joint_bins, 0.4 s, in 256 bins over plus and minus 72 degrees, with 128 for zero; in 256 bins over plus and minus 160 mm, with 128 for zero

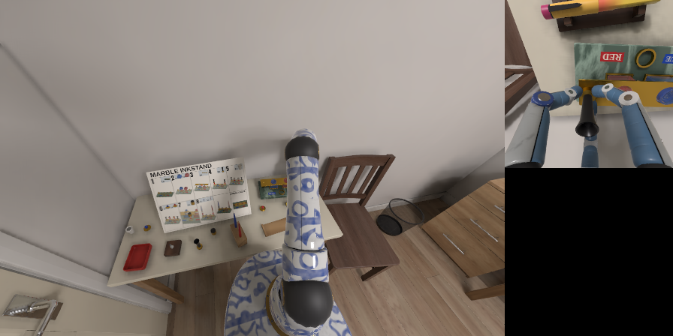R joints 15 55 -21 72 21 56 -93, 576 -256 891, 0 0 -100, 58 81 0, 17, tips 0 -20 146, 15 5 146, -9 11 145. Torso joints 570. Base. Camera 20 132 1598, 69 -16 -70, -23 -97 0

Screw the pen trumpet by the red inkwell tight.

127 128 126 128 129 129 135 5 129 129 127 127 129 128 127 126 128 128 128 128 128
